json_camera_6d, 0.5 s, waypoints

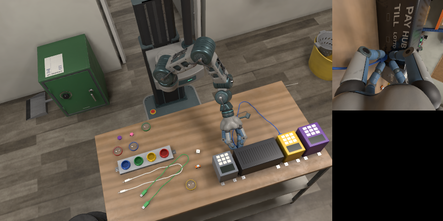R 354 181 1434, 27 96 10, -62 25 -74, 23, tips 0 -23 157, 19 0 155, 0 19 155, -23 0 157. Base. Camera 2186, -12 -52 -84
{"arm": {"position": [0.354, 0.181, 1.434], "rotation": [0.735, -0.137, -0.664, -0.623, 0.252, -0.741], "gripper": 0.023, "thumb": [0.000, -0.023, 0.157], "index": [0.019, 0.000, 0.155], "middle": [0.000, 0.019, 0.155], "ring": [-0.023, 0.000, 0.157]}, "base": [0.000, 0.000, 0.000]}

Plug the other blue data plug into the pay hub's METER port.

{"arm": {"position": [0.354, 0.183, 1.432], "rotation": [0.734, -0.137, -0.665, -0.623, 0.251, -0.741], "gripper": 0.017, "thumb": [0.000, -0.018, 0.155], "index": [0.015, 0.000, 0.154], "middle": [0.000, 0.015, 0.154], "ring": [-0.016, -0.002, 0.154]}, "base": [0.000, 0.000, 0.000]}
